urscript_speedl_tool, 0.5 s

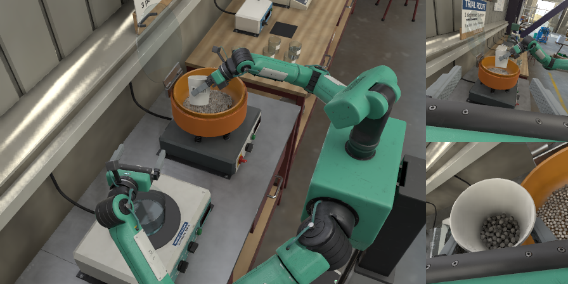R -64 1055 1214, -80 59 -10, 25 48 84, 83. L -205 880 753, 19 9 98, 98 -1 -19, 110. Camera 1438, -1 74 67, 100 1 0

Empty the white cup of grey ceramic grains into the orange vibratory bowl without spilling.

speedl(in_tool([0.021, 0.032, 0.007, 0.11, 0.09, 0.68]), a=5) # right
rq_move(70) # right
speedl(in_tool([0.000, 0.000, 0.000, 0.00, 0.00, 0.00]), a=5) # left
rq_move(0) # left
